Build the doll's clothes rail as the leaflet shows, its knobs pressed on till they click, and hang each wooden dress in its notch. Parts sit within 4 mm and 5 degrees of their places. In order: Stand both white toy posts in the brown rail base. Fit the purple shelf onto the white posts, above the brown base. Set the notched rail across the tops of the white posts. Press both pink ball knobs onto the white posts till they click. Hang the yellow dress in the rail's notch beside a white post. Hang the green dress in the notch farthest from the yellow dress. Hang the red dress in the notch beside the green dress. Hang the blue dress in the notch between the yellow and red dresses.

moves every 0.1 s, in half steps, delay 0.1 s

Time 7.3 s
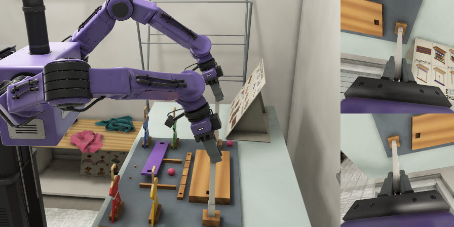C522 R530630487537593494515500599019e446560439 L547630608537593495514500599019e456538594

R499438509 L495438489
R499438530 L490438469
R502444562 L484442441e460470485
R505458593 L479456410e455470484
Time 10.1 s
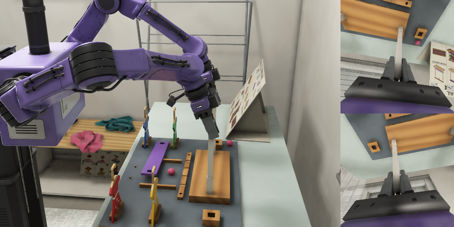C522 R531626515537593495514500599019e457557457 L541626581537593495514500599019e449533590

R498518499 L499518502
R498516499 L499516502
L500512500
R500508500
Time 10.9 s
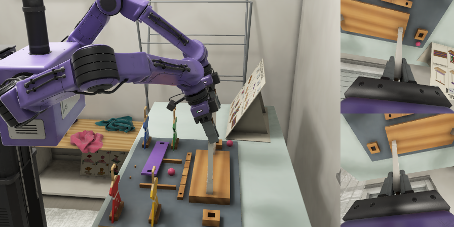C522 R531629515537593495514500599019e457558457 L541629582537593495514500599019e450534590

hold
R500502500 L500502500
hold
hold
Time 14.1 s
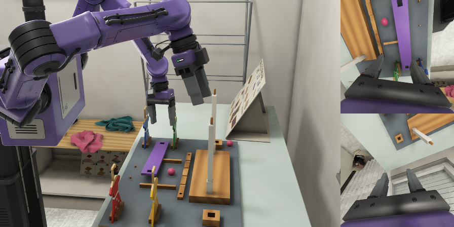C522 R518585482531594487539500592050e433543441 L490648587507599492411510544072e438526591

L471580500499452516500
L481578496498460513500
L488570497
L495552497499486504500
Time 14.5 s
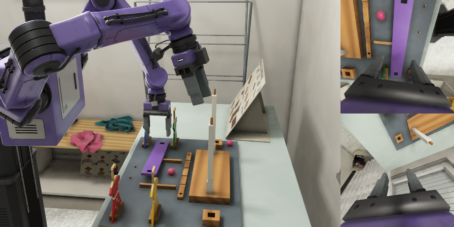C522 R518585482532594487539500592050e433543441 L485661587500600491402501519072e449534589

L497532498
hold
hold
hold
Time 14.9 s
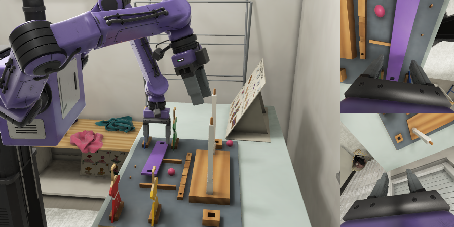C522 R518585482531594487539500592050e433543441 L485666586499600491401500515072e452536589

hold
L500522500
L501542498
L501564496
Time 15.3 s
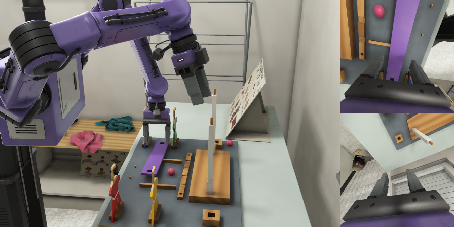C522 R518585482532594487539500592050e433543441 L485668586499600491401500515072e454537590

L502574494
L499572494
L499562494
L498542496
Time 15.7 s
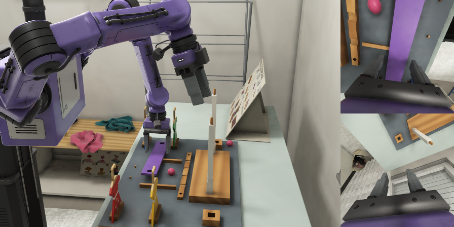C522 R518585482531594487539500592050e433543441 L485677585498600491401500515072e460543591

hold
hold
hold
hold
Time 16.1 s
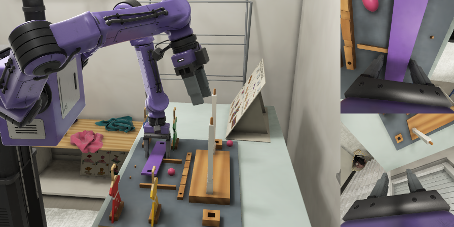C522 R518585482532594487539500592050e433543441 L485681585499600491401500515072e463547592

L500502500500500500460
L500502500500500500460
L500502500500500500460
L500502500500500500490
L500500500500500500490
L499482502500500500490
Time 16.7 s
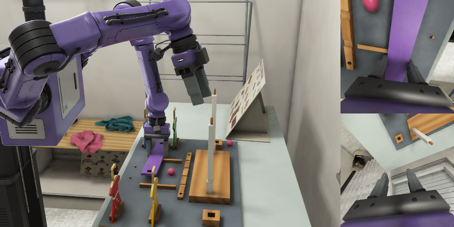C522 R518585482531594487539500592050e433543441 L485681585499600491401500515053e463547592

L499458502
L499422502
L500392500
L501370498503500499500e390406488
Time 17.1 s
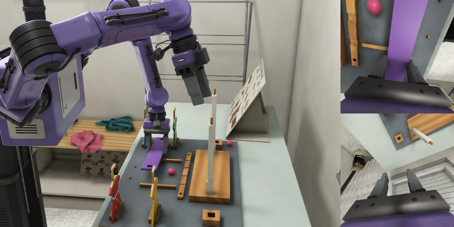C522 R519585482531594487539500592050e433543441 L485672585499600491401500515053e456540590

L501358496e380406503
L501352488504500501500e377412521
L505350482504500501500e381422533
L516352470504500501500e393438533
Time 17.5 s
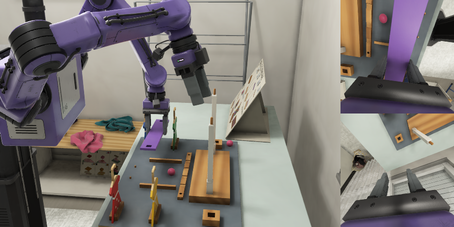C522 R518585482531594487539500592050e433543441 L485650584499600493401500515053e439527591

L526356458504500501500e413454535
L543366447504500501500e440472524
L559374438504500501500e470484523
L577386434506500499500e499498509
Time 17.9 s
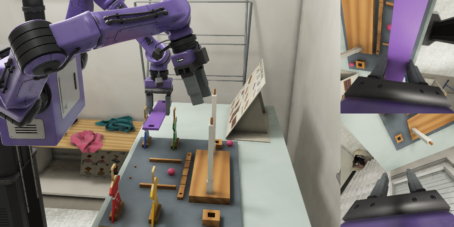C522 R518585482531594487539500592050e433543441 L490629577499600495401500515053e429521595

L590396431e523508499
L602408432e549520499
L611418433503500499500e565530493
L619428436e581542485
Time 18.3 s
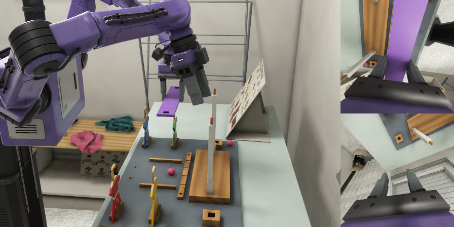C522 R518585482532594487539500592050e433543441 L502615568499600497401500515053e432522595

L626436438504500498500e587554472
L627452441
L624468446
L604492457501500498500
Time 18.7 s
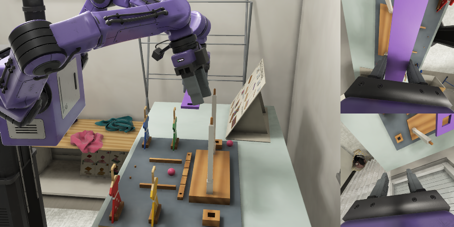C522 R518585482532594487539500592050e433543441 L523605558499600499401499515053e448533590

L581514470501500498500
L550534483
L526542491
L509536497
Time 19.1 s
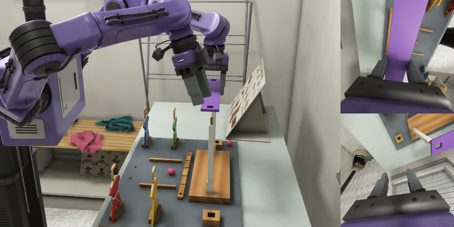C522 R519585482531594487539500592050e433543441 L534608554499600500401499515053e458542587

hold
hold
hold
hold
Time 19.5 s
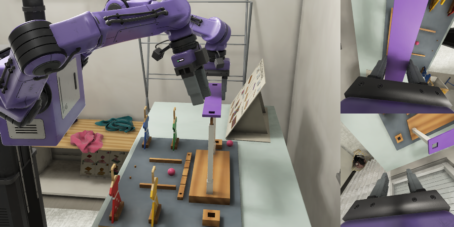C522 R518585482531594487539500592050e433543441 L534610554500600500401500515053e458543587

hold
L498504499
L498508499
L498512499e503500507
L500514500e505502511
L500516500e505502511
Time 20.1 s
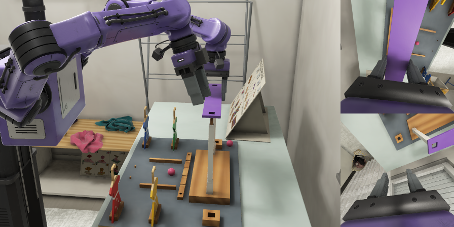C522 R518585482531594487539500592050e433543441 L534611553500600500401500515053e458543587

L500518500e504502508
L499518502e503500507
L498518499e502500504
L498518499e502500504
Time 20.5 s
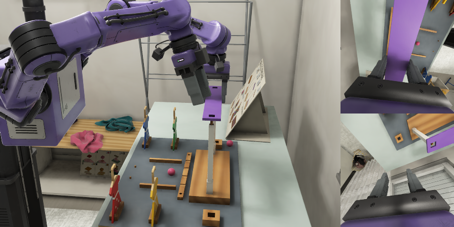C522 R518585482531594487539500592050e433543441 L534613553500600500401500515053e459544588

L498518499
L500518500
L500518500
L499518502
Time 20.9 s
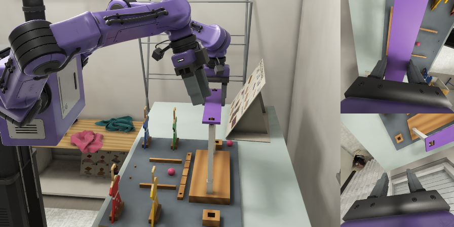C522 R518585482531594487539500592050e433543441 L534616553500600500401500515053e460544588

L499518502
L499518502
L500518500
L500518500
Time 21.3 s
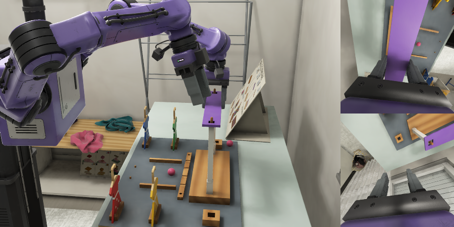C522 R518585482531594487539500592050e433543441 L534619553500600500401500515053e460545588

hold
hold
hold
hold
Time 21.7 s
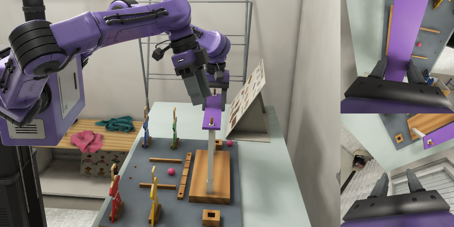C522 R518585482531594487539500592050e433543441 L534620553500600500401500515053e460545588

L498524499
L498548499
L498578499
L500596500
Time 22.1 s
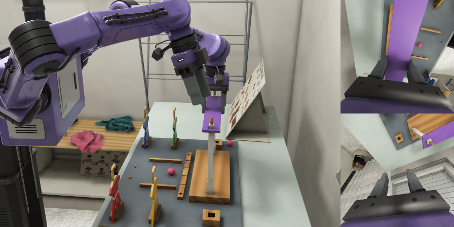C522 R518585482532594487539500592050e433543441 L534624553500600500401500515053e461546588

L499608502e525534502
L499614502e529540507
L499616502e528544505
L500616500e526548498
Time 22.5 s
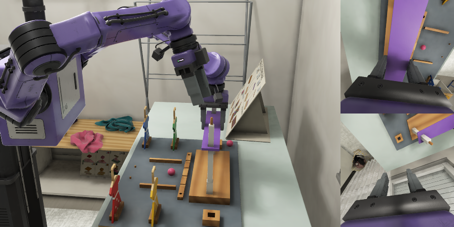C522 R518585482531594487539500592050e433543441 L534639553499600500401500515053e464551587

L500616500e523552491
L498612499501498498500e521552490
L500596500
L500576500
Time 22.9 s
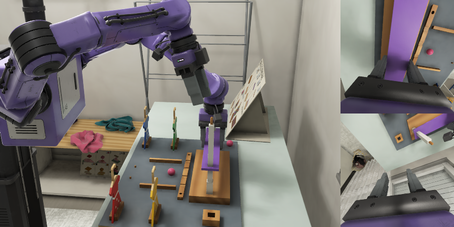C522 R518585482531594487539500592050e433543441 L534658553500600500401500514053e470562586

L500556500
L498542499
hold
L500514500500500500521
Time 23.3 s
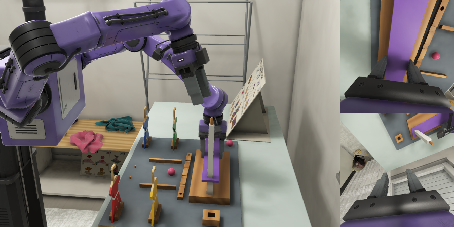C522 R518585482531594487539500592050e433543441 L534666553500600500401500514053e471567585

L500506500
L499504502
hold
L499500502
L500482500
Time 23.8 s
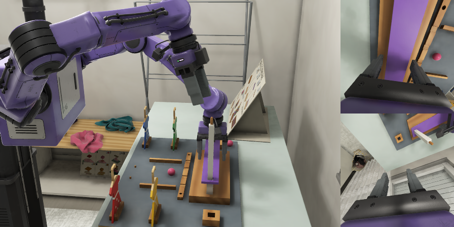C522 R518585482531594487539500592050e433543441 L534667553500600500401500514074e471567585

L500462500
L496446499
L486440500500500500485
L461454500
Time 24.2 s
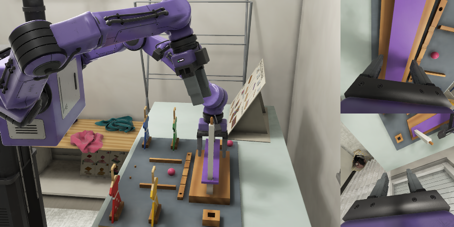C522 R518585482531594487539500592050e433543441 L534662553500600500401500514074e470564585

L432472500500502500470e470426519
L402498499e464424517
L385518499
L392538499
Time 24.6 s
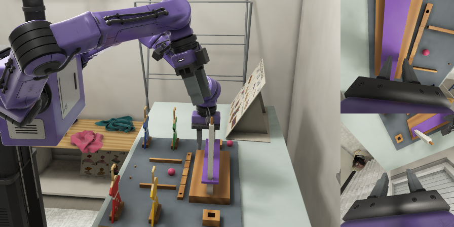C522 R518585482531594487539500592050e433543441 L524657553501600500401500514030e465552587

L413552499499502502500
L446558502
L473558501e508514498
L489544502e511514502
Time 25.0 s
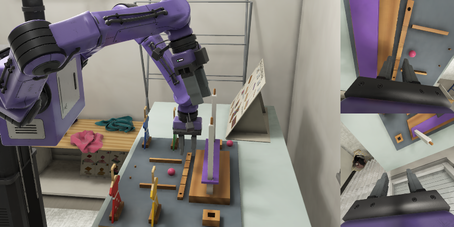C522 R518585482532594487539500592050e433543441 L511664553500600500401500515030e463550585

Le507508504
hold
hold
hold
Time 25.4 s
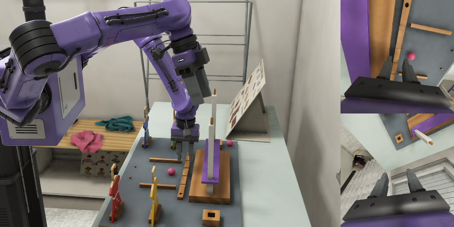C522 R518585482531594487539500592050e433543441 L510668553500600500401500515030e464552586

hold
L503522499
L503540499
L501562498e519536496
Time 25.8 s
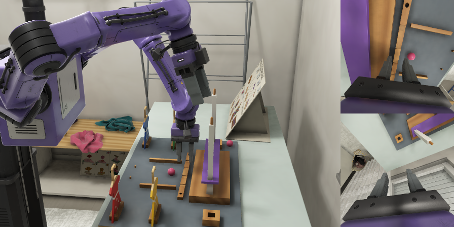C522 R518585482532594487539500592050e433543441 L510669553500600500401500515030e464552586

L500574500e525544502
L500572500e523544501
L502562501e519538501
L500542500e511524498
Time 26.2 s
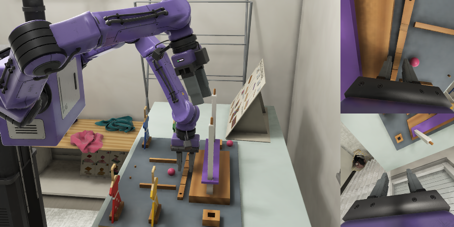C522 R518585482531594487539500592050e433543441 L511680553500600500401500515030e469561585

L500524500
hold
hold
hold
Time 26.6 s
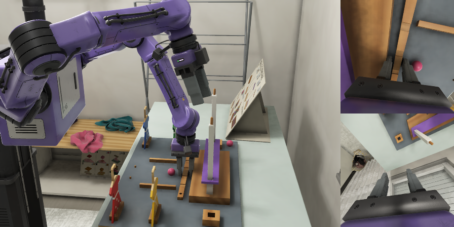C522 R518585482531594487539500592050e433543441 L511683553500600500401500515030e470563585

L500502500500500500470
L500502500
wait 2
L500498500
L500480500
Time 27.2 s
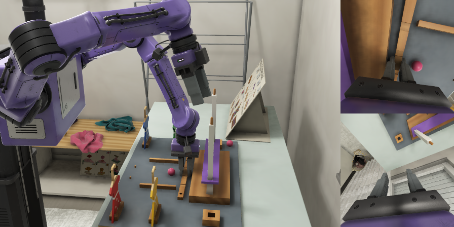C522 R518585482531594487539500592050e433543441 L511683553500600500401500515017e470563585

L500456500
L499422502
L499392502
L498366503e455406535
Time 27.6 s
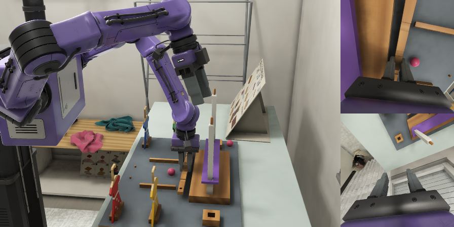C522 R519585482531594487539500592050e433543441 L511676553500600500401500515017e468559585

L499352504e450404541
L502344504e446410543
L506342502e446418543
L513342502e449430540
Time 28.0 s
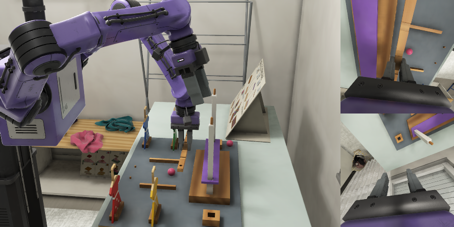C522 R518585482531594487539500592050e433543441 L511654554500600500401501515017e461546590

L520342499e454442536
L528344497e461456529
L538346494500498500500e472470520
L553352490e487486508
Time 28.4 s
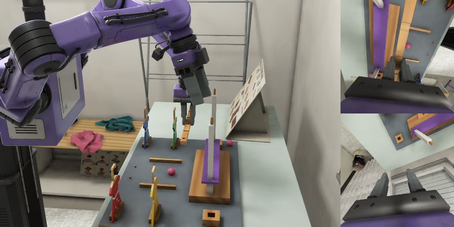C522 R518585482531594487539500592050e433543441 L514630553500600500401500515017e454536596

L563360485e505504496
L576380481
L582408479
L577448480
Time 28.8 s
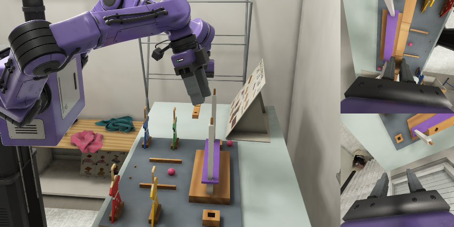C522 R518585482532594487539500592050e433543441 L525607551500600500401500514017e455537595

L563486482
L542520488
L523538494
L509536497
